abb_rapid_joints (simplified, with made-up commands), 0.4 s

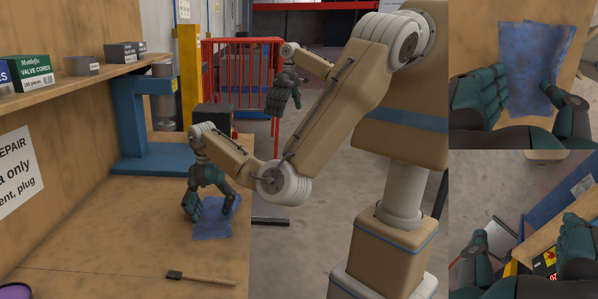R joints 55 15 60 17 -113 -81, 662 -241 228, 0 0 -100, 0 100 0, 156, tips 0 -96 181, 43 93 184, 14 93 184, -14 93 184, -43 93 184. L joints 10 29 91 32 -102 49, 436 391 30, -4 -5 -100, -71 -70 7, 70, tips 0 50 180, 43 -47 184, 14 -47 184, -14 -47 184, -43 -47 184. Torso joints 703. Camera -265 893 596, 72 -58 -38, -63 -78 -1
T_ROB_R: MoveAbsJ [54.7,15.1,59.6,17.2,-112.5,-81.4], v10, fine, tool0;
T_ROB_R: g_MoveTo 156.4;
T_ROB_R: Set_thumb [0.0,-95.8,180.6];
T_ROB_R: Set_index [42.7,92.9,183.7];
T_ROB_R: Set_middle [14.2,92.9,183.7];
T_ROB_R: Set_ring [-14.2,92.9,183.7];
T_ROB_R: Set_little [-42.7,92.9,183.7];
T_ROB_L: MoveAbsJ [10.0,28.8,91.0,32.3,-102.3,48.8], v10, fine, tool0;
T_ROB_L: g_MoveTo 70.3;
T_ROB_L: Set_thumb [0.0,49.6,180.0];
T_ROB_L: Set_index [42.7,-46.5,183.5];
T_ROB_L: Set_middle [14.2,-46.5,183.5];
T_ROB_L: Set_ring [-14.2,-46.5,183.5];
T_ROB_L: Set_little [-42.7,-46.5,183.5];
Set_torso [702.6];

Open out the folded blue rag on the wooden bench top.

T_ROB_L: MoveAbsJ [11.0,29.3,91.9,33.1,-104.0,48.6], v40, fine, tool0;
T_ROB_L: g_MoveTo 46.2;
T_ROB_L: Set_thumb [0.0,36.9,180.0];
T_ROB_L: Set_index [42.7,-33.8,183.6];
T_ROB_L: Set_middle [14.2,-33.8,183.6];
T_ROB_L: Set_ring [-14.2,-33.8,183.6];
T_ROB_L: Set_little [-42.7,-33.8,183.6];
